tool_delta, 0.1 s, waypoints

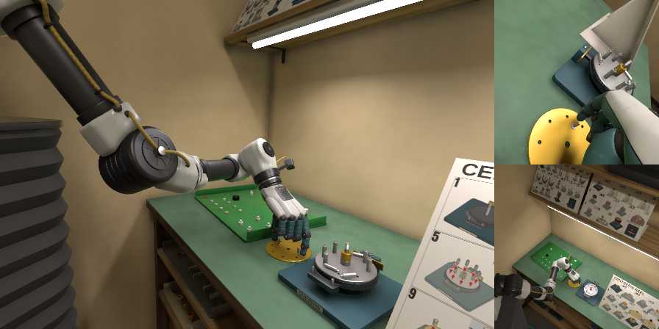R 110 302 611, 0 100 0, 64 0 -76, 49, tips 15 3 125, 15 91 125, 6 43 74, -10 41 63, -22 39 58. Base. Camera 323, 1 19 98, 100 -4 0

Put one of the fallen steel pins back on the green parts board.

R500500500500500500501t500499500i500500500m500500500r500500502l500500500 B500500500
